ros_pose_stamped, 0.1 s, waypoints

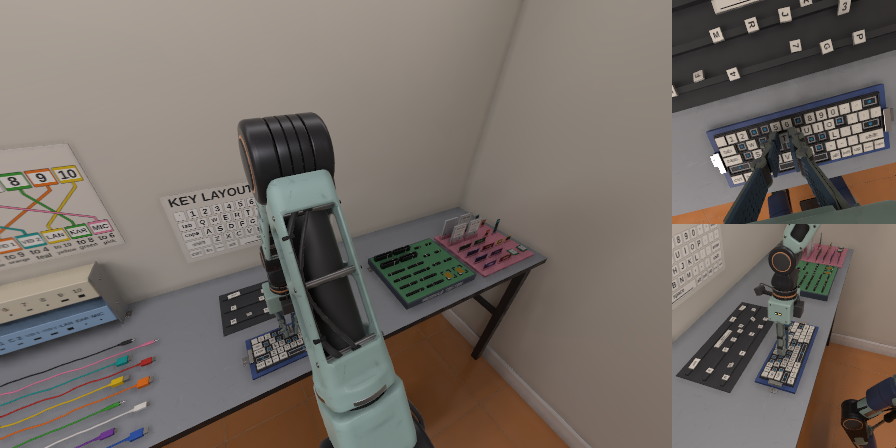R 443 -64 39, -1 -1 -100, -17 -99 1, 15. Camera -7 84 716, 68 -47 -56, -57 -82 0
pose: {position: {x: 0.4426, y: -0.0640, z: 0.0391}, orientation: {x: 0.996, y: -0.084, z: -0.006, w: 0.004}}
gripper: {position: 0.0154}

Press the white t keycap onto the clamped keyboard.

pose: {position: {x: 0.4426, y: -0.0638, z: 0.0393}, orientation: {x: 0.997, y: -0.079, z: -0.006, w: 0.001}}
gripper: {position: 0.0205}
